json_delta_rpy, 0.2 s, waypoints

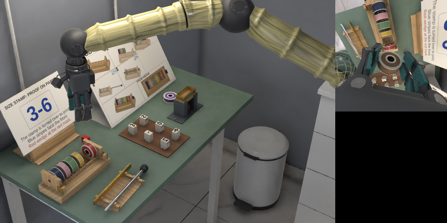R 990 -330 224, 3 2 -100, 39 -92 -1, 55. Camera 754 986 1153, -2 -81 -58, -100 3 0

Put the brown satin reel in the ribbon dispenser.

{"arm": {"position": {"x": 5.7, "y": 12.4, "z": -14.6}, "rotation": {"roll": -2.5, "pitch": 5.3, "yaw": 7.4}, "grip": 0.46}}
